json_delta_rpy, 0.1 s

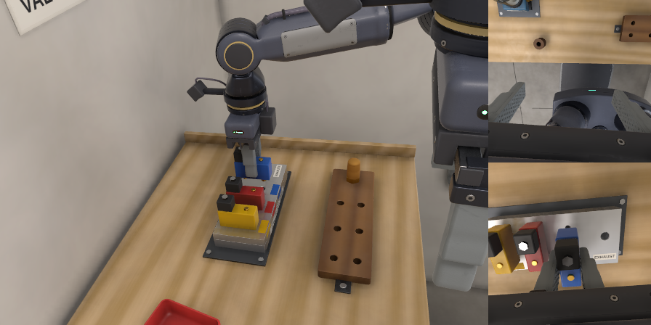R 629 -129 91, 0 0 -100, 7 -100 0, 23. L 358 178 329, 0 0 -100, 0 -100 0, 110. Base. Camera 404 423 540, 32 -74 -60, -94 -33 -10

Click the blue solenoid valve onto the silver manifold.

{"right": {"position": {"x": 0.2, "y": 0.0, "z": -0.8}, "grip": 0.00}, "left": {"position": {"x": -0.3, "y": 0.0, "z": 0.1}}}
